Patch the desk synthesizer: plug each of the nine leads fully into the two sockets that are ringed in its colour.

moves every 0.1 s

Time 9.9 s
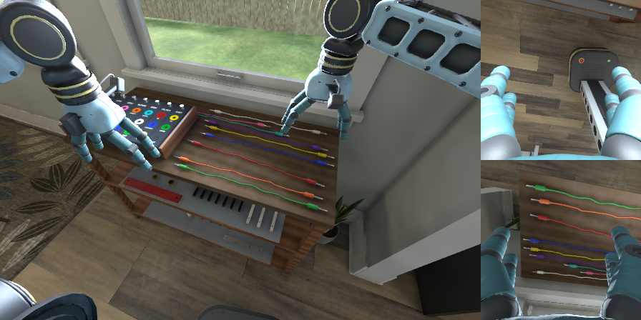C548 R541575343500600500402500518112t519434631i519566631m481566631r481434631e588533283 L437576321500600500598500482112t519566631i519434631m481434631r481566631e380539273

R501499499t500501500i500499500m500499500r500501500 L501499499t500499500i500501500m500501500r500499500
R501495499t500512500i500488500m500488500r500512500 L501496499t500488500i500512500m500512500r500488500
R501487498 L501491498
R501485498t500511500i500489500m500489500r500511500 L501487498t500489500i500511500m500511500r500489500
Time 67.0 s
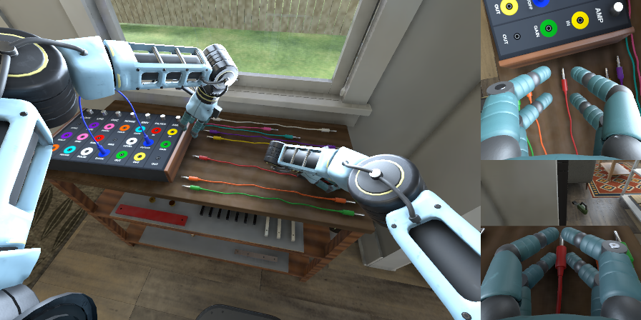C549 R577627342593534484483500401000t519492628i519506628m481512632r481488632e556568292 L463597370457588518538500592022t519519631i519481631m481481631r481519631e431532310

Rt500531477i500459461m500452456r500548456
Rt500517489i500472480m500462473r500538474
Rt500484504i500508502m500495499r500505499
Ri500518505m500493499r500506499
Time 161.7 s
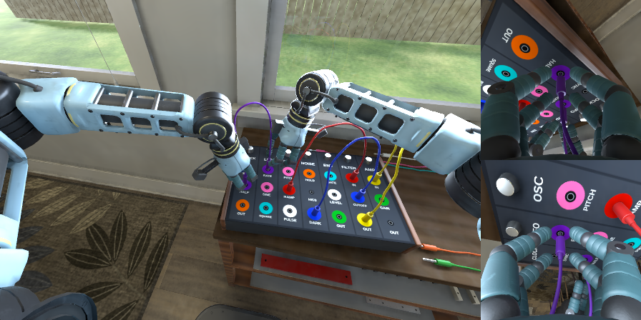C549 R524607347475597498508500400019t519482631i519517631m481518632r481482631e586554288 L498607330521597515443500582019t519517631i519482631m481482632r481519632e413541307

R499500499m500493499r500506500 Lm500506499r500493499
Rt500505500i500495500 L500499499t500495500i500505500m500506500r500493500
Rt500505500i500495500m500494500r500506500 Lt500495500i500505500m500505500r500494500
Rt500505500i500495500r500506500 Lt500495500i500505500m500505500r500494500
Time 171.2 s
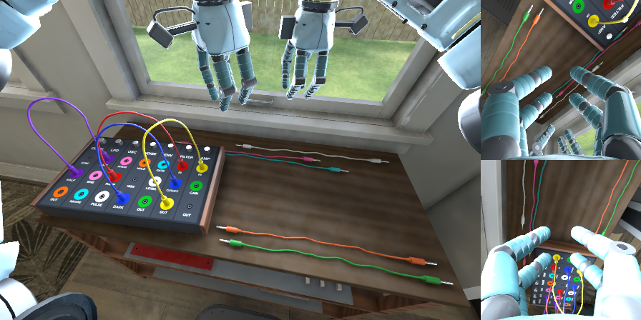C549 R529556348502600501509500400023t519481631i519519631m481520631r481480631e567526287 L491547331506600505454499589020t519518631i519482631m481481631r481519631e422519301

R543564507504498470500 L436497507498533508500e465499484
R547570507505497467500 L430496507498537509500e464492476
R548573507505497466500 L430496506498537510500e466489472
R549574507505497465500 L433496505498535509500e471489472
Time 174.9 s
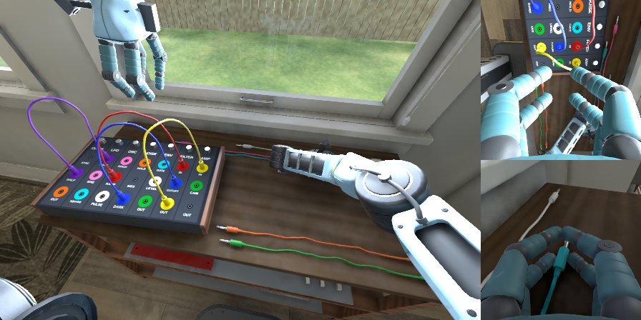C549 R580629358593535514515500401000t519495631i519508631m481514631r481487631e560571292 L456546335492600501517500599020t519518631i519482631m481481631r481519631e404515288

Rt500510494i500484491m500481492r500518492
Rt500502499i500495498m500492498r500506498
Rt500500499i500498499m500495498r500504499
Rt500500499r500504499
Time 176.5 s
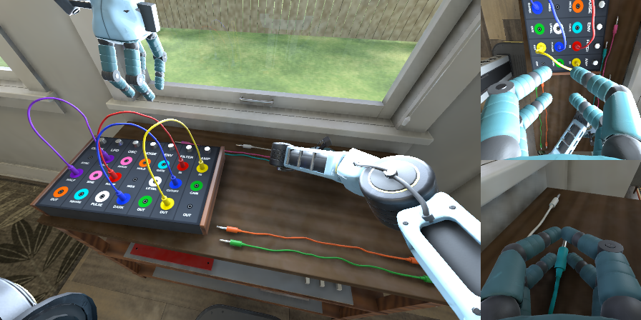C549 R580626358593534514515500401000t519494630i519507630m481514631r481487631e561569292 L456546335492600501517500599020t519518631i519482631m481481631r481519631e404515288

Rm500488499r500508500
Ri500511501r500511500
Rt500496500m500486498r500513498
Rm500483494r500517494
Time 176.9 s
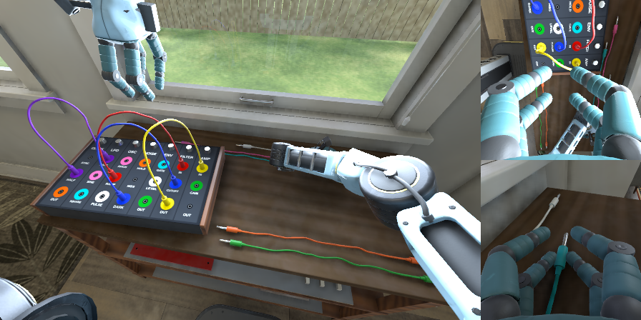C549 R580627358593534514515500401023t519480631i519519631m481513634r481488634e561569292 L456546335492600501517500599020t519518631i519482631m481481631r481519631e404515288

Rm500481492r500517493
hold
hold
hold
hold
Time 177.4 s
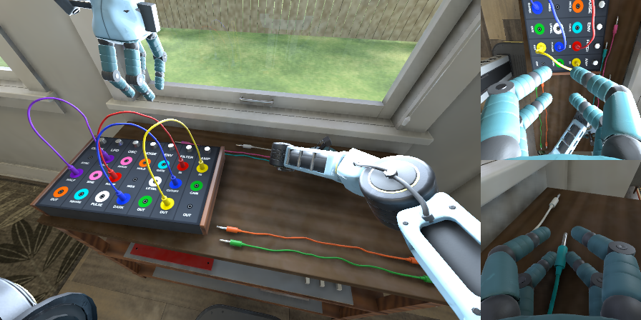C549 R580627358593534514515500401023t519481631i519519631m481513634r481488634e561569292 L456546335492600501517500599020t519518631i519482631m481481631r481519631e404515288

R501496498499500505500
R501491499498500511500
R501483499497500520500
R501477499496501527500
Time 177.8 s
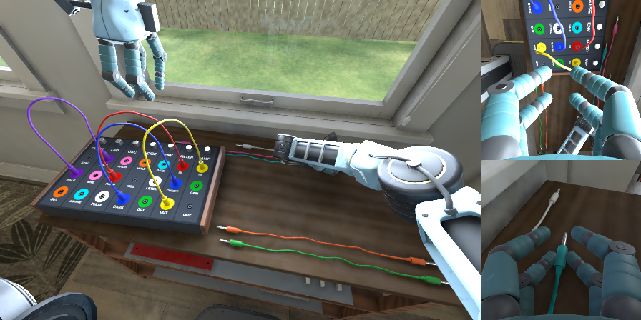C549 R580624358588547513515500401023t519481631i519519631m481513634r481488634e566564293 L456546335492600501517500599020t519518631i519482631m481481631r481519631e404515288

R501473499496501532500
R500472500496501533500
R500475500496500528500
R500481500497500522500
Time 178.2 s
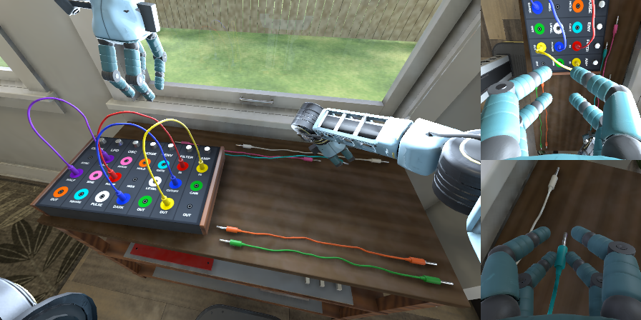C549 R580616358567573510514500401023t519481631i519519631m481513634r481488634e579553290 L456546335492600501517500599020t519518631i519482631m481481631r481519631e404515288

R500488499
hold
R500497499
R501498499500500501500
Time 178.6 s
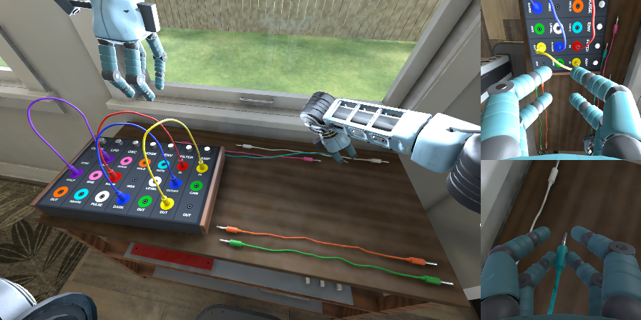C549 R579615358561579509514500401023t519481631i519519631m481513634r481488634e583551289 L456546335492600501517500599020t519518631i519482631m481481631r481519631e404515288

hold
hold
hold
hold
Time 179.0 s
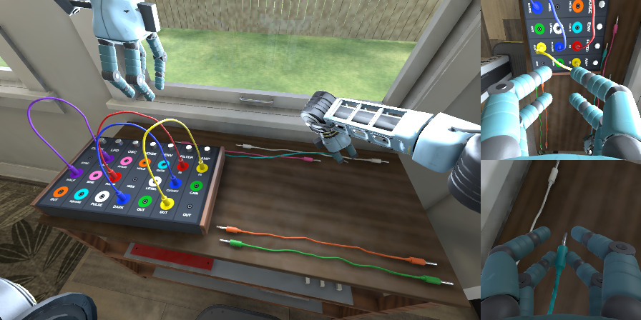C549 R579614358561579509515500401023t519481631i519519631m481513634r481488634e583551289 L456546335491600501517500599020t519518631i519482631m481481631r481519631e404515288

B500495500
B500483500
L503499498 B500468501
R505501498 B500455501
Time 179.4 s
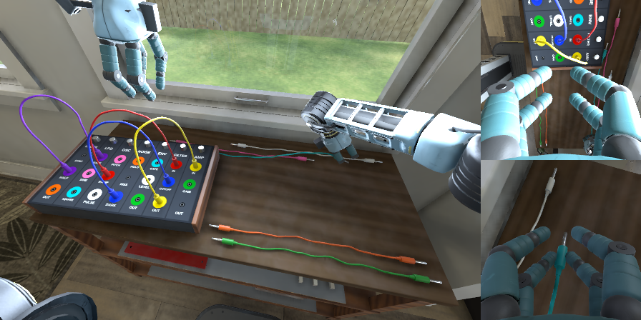C549 R581614358561579509514500401023t519481631i519519631m481513634r481488634e583551289 L457546335492600501517500599020t519518631i519482631m481481631r481519631e404515288

B500446501
B501441501
B501442502
B500448502
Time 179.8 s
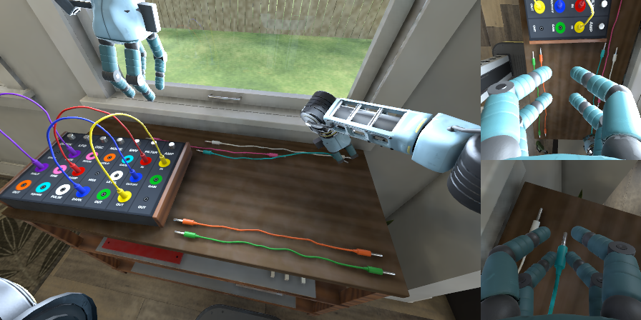C549 R579615358561579509515500401023t519481631i519519631m481513634r481488634e579551289 L455546335491600501517500599020t519518631i519482631m481481631r481519631e400515288

B500458501
B500470500
B500485500
hold
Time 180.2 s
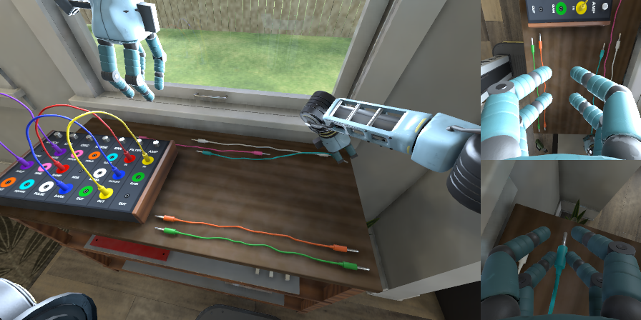C548 R578615359560579509515500401023t519481631i519519631m481513634r481488634e581551289 L455546335491600501517500599020t519518631i519482631m481481631r481519631e402515288

hold
hold
hold
hold
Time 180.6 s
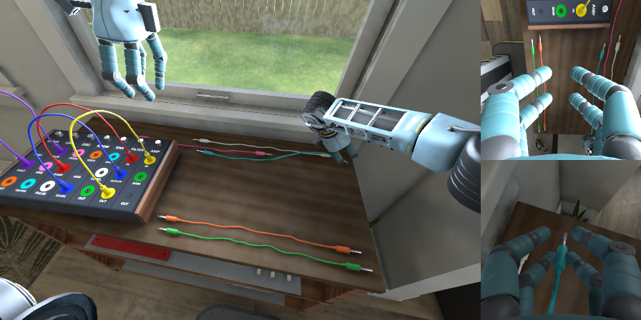C549 R579614358561579509515500401023t519481631i519519631m481513634r481488634e583551289 L456546335492600501517500599020t519518631i519482631m481481631r481519631e404515288

hold
hold
hold
L503509504501501503500t500501500i500499500
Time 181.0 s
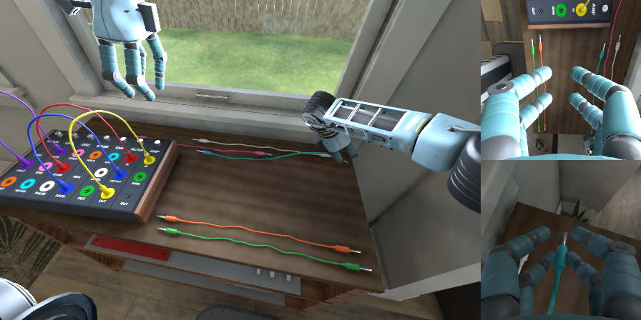C549 R579614358561579509515500401023t519481631i519519631m481513634r481488634e583551289 L456546335491600501517500599020t519518631i519482631m481481631r481519631e404515288

L507520510503503507500
L513539519505506514500
L518554527508508520500
L522566533509510524500
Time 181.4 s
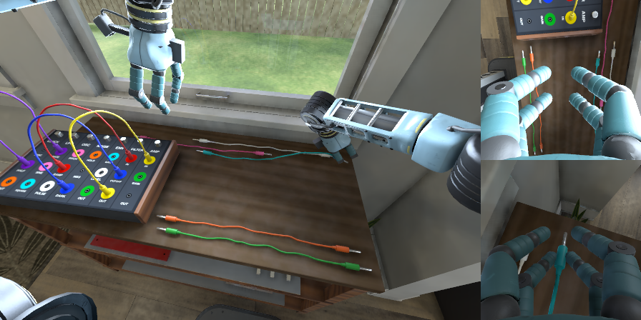C549 R579614358561579509515500401023t519481631i519519631m481513634r481488634e583551289 L459559342476597508523498597022t519519631i519481631m481481631r481519631e409515292

L523572537511512526500e550507532
L524576538511512526500e558513533
L524577539511513526500e564520532
L524578539511513527500
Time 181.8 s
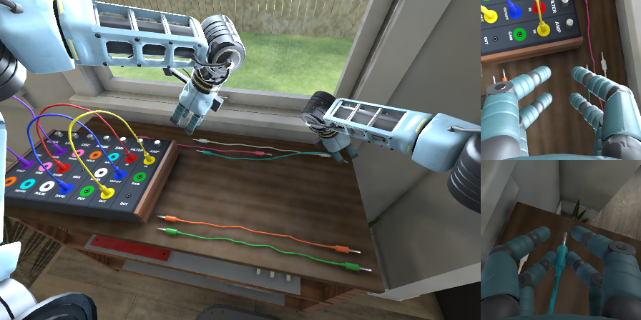C549 R579615358561579509515500401023t519481631i519519631m481513634r481488634e583551289 L466583355451584522536497593022t519519631i519481631m481481631r481519631e426519303

L523577539512513527500
L523575538512513526500e570554524
L522571535511512524500e563565518
L518558528509510520500e548564511
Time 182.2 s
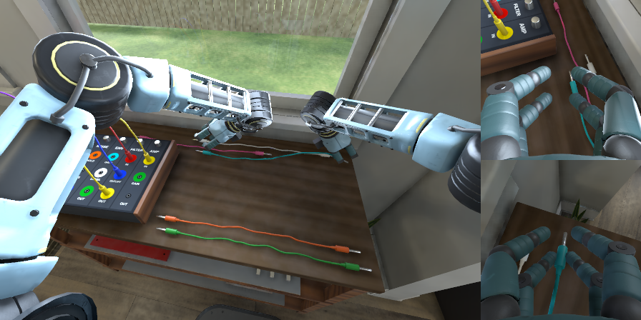C549 R579615358561579509515500401023t519481631i519519631m481513634r481488634e583551289 L473606368433564537548499588022t519519631i519481631m481481631r481519631e448534311

L513544520507508515500e535554505
L507526511
L503512504503503504500
hold
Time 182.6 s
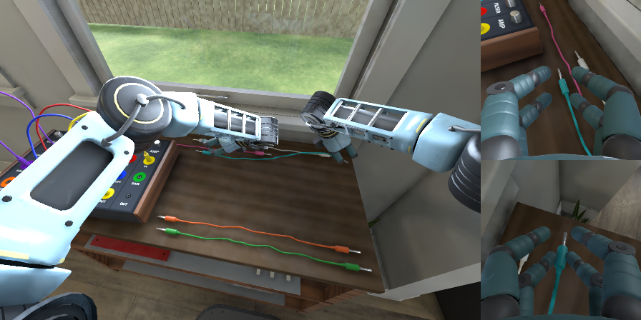C549 R579615358561579509515500401023t519481631i519519631m481513634r481488634e583551289 L475615372429555544553501585022t519519631i519481631m481481631r481519631e457547312

hold
hold
L494507504503500504500
L488515509506499509500e509526499
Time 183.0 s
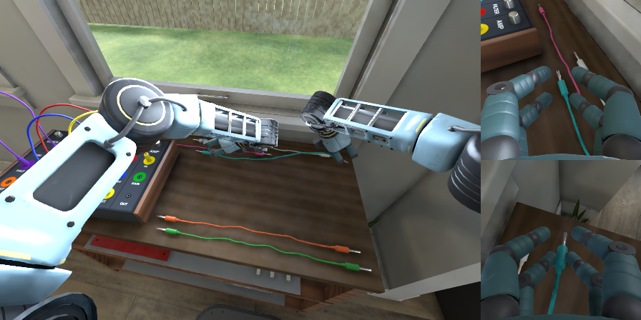C549 R579615358561579509515500401023t519481631i519519631m481513634r481488634e583551289 L475616373428552545553500585022t519519631i519481631m481481631r481519631e458548312

L483526515509498514500e515546496
L481533516510498516500e517559492
L484534512508499513500e515557490
L490529506e509545489
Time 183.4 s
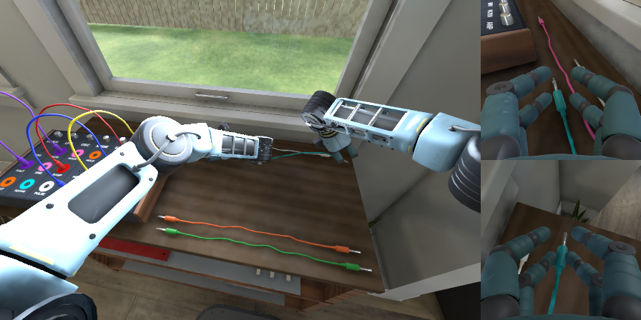C549 R579614358561579509515500401023t519481631i519519631m481513634r481488634e583551288 L469626378420537547551500586022t519519631i519481631m481481631r481519631e462563310

L495519501
hold
hold
hold
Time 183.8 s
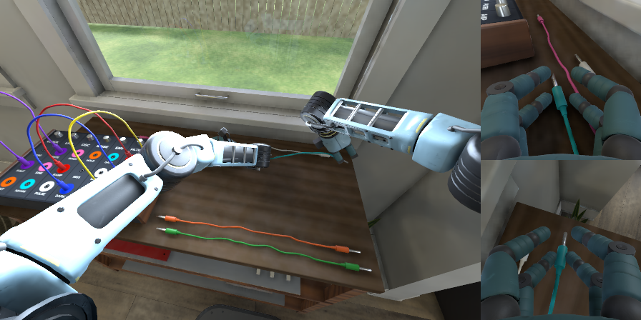C549 R579615358561579509515500401023t519481631i519519631m481513634r481488634e583551289 L469629378419535548551500586022t519519631i519481631m481481631r481519631e463570309

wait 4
L498499499
hold
hold
hold
Lt500495500i500506500m500505500r500495500
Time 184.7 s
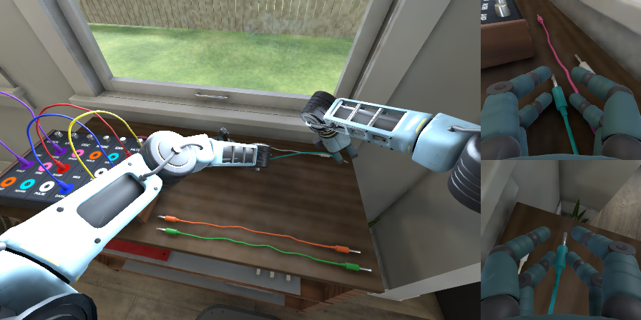C549 R579615358561579509515500401023t519481631i519519631m481513634r481488634e583551289 L468629378419535548551500586022t519519631i519481631m481481631r481519631e463570309

hold
L499499498t500495500m500505500
Lt500494500i500506500m500505500r500495500
Lt500495500i500506500m500505500r500495500
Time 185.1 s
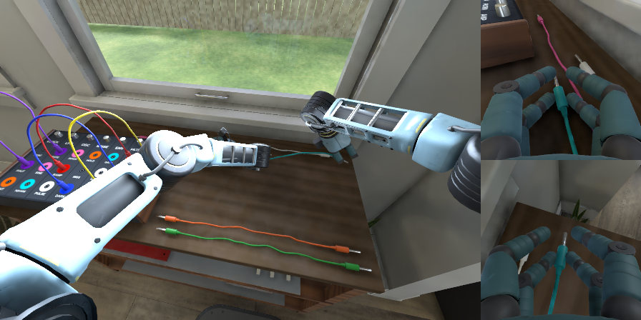C549 R579615358561579509515500401023t519481631i519519631m481513634r481488634e583551289 L468629378419535548551500586008t519512631i519488631m481486632r481514631e463570309

Lt500494500i500506500m500501500r500500499
Lt500494500i500506500r500501500
Lt500494500i500505500m500500499
Lt500496498i500507497m500510496r500491497
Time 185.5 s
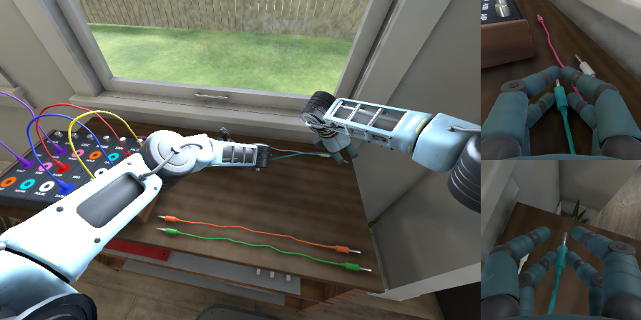C549 R579615358561579509515500401023t519481631i519519631m481513634r481488634e583551289 L468629378419535548551500586000t519506632i519493632m481486632r481515631e463570309

Lt500486491i500523485m500527486r500473487
Lt500491494i500517490m500520491r500480491
Lt500498498i500506497m500509497r500491497
Lt500501500i500501499m500506498r500495498
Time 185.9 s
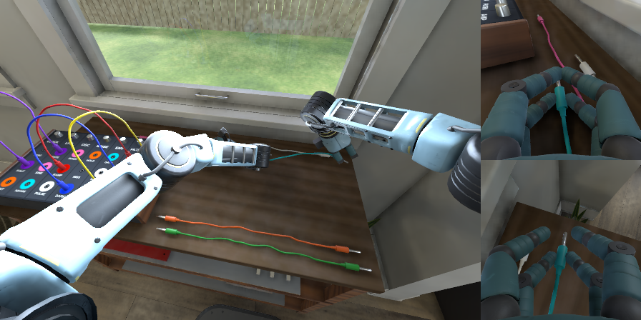C549 R579615358561579509515500401023t519481631i519519631m481513634r481488634e583551289 L468629378419535548551500586000t519507630i519495630m481487631r481513631e463570309

Lm500506498
L499498499i500501499
L499493499r500494498
L499488499
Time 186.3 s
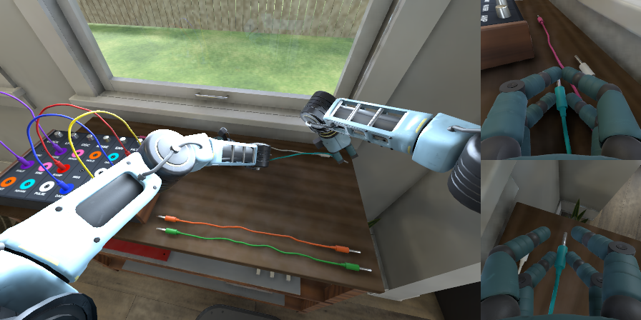C549 R579615358561579509515500401023t519481631i519519631m481513634r481488634e583551289 L468628378419535548551500586000t519508630i519494630m481487631r481514631e463569309

L499489498i500502499
hold
hold
Lt500498499i500503499
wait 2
Lt500512501i500487501m500506500r500493500
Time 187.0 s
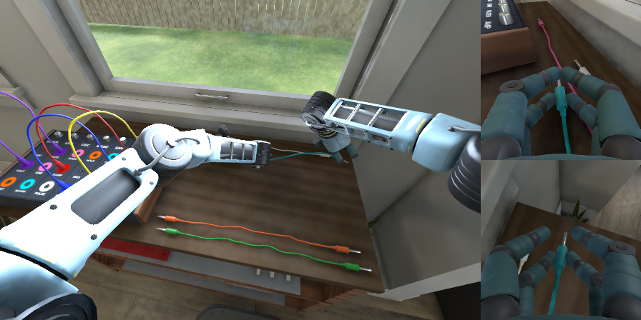C549 R579615358561579509515500401023t519481631i519519631m481513634r481488634e583551289 L468626378419535548551500586000t519507630i519494630m481487631r481514631e462567310

Lm500509499r500489500
Lm500512498
Li500494500m500515495r500486497
Lm500518493r500483494
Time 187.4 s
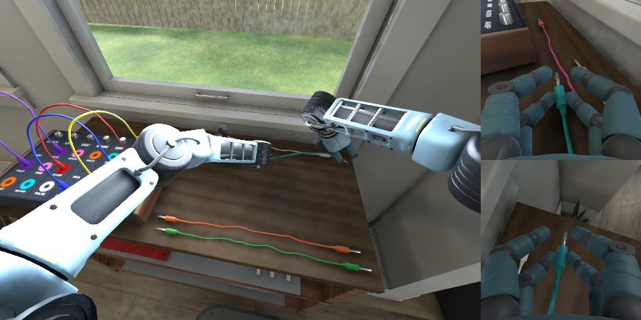C549 R579615358561579509515500401023t519481631i519519631m481513634r481488634e583551289 L468626378419535548551500586021t519519631i519482631m481487633r481513634e462567310

Lt500501500m500518492r500483493
hold
hold
hold
R496489496500503503500 L499487498
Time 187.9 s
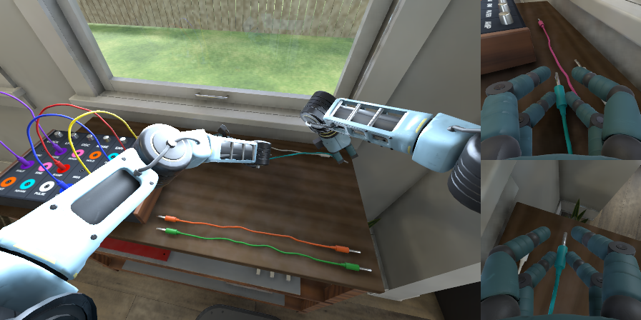C549 R579615358561579509514500401023t519481631i519519631m481513634r481488634e583551289 L468626378419535548551500586023t519520631i519481631m481487633r481512634e462567310

R491479494500506507500 L500475496499499498500
R487469491500508511500 L501460488497496490500
R484463489500509513500 L503451478493493482500
R481455487500511516500 L505444468490489472500
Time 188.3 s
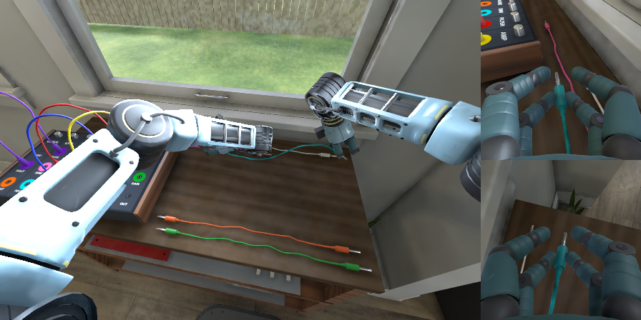C549 R575605355552586504506502400023t519481631i519519631m481513634r481488634e584548287 L469615374422546543547498588023t519520631i519481631m481487633r481512634e455557313

R479448485500511519500 L507441460487487465500e448447503
R476442485500510522500 L508439455486485461500e447445496
R475439484500507524500 L509438452485485459500e447449490
R474438484500502526500 L510437449486485458500e444459485
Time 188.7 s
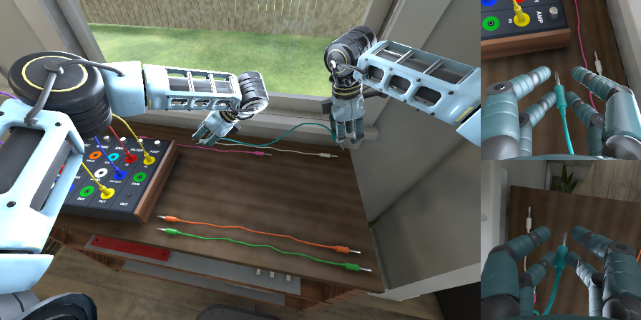C549 R567587351530595500495502400023t519481631i519519631m481513634r481488634e588541285 L472597360445580523532495595023t519520631i519481631m481487633r481512634e438539313

R475438485501497528500 L512436446488485458500e441472482
R475440487502491528500 L514434442491485458500e441480479
R477444488503486528500 L516433439495485459500
R478447489504483527500 L518433437499485460500
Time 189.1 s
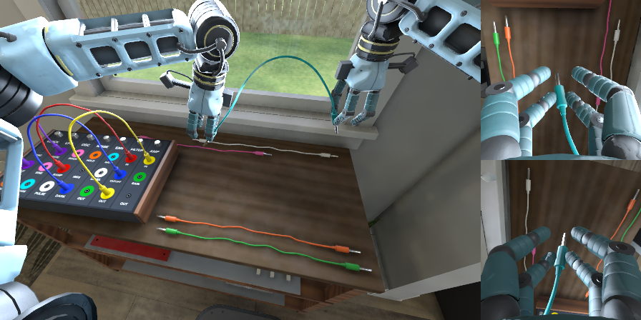C549 R558568347499600504504504400023t519481631i519519631m481513634r481488634e593536281 L478576341484598510513492599023t519520631i519481631m481488633r481512634e419530306

R480451490505481527500 L520435436502486462500
R482455491505482524500 L521437437503486465500
R484460493504483522500 L521441440504487468500
R487468494503486518500 L517452450503489474500
